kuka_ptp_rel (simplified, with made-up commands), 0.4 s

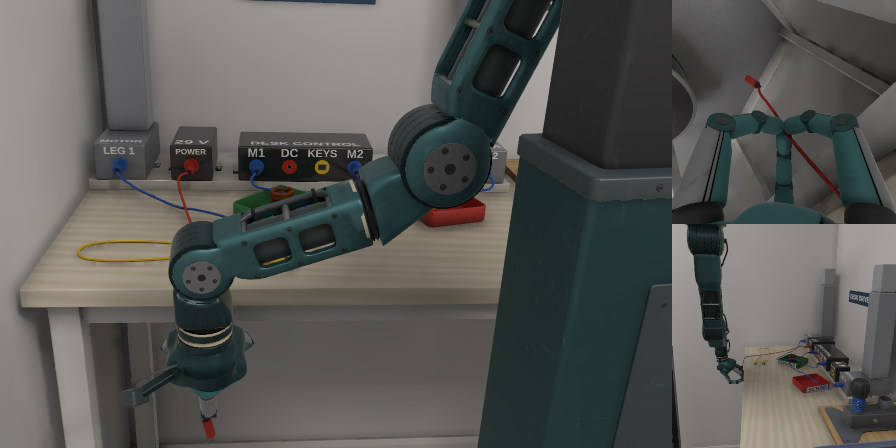R joints -84 14 58 -5 -72 89, 228 350 663, 71 -4 -71, 71 -3 71, 3, tips 0 -10 137, 8 4 138, -9 5 137. Torso joints 677. Base. Camera -548 377 1189, 90 -22 -38, -22 -97 4

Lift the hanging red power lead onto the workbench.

GRIP(0.0)
SET_thumb({thumb_x 0.0, thumb_y 1.3, thumb_z 0.0})
SET_index({index_x 0.7, index_y 0.3, index_z -0.1})
SET_middle({middle_x -0.9, middle_y 0.4, middle_z -0.2})
